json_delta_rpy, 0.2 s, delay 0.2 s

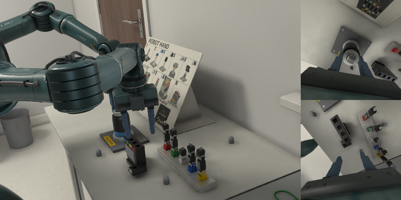R 380 -322 147, 1 0 -100, 91 -42 1, 56. L 454 -70 108, 0 -1 -100, 8 -100 1, 44. Base. Camera -57 -1090 567, 50 79 -36, 82 -56 -10

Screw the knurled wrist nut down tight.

{"left": {"position": {"x": -0.3, "y": -0.5, "z": -0.1}, "rotation": {"roll": 0.2, "pitch": 0.1, "yaw": -24.1}, "grip": 0.31}}
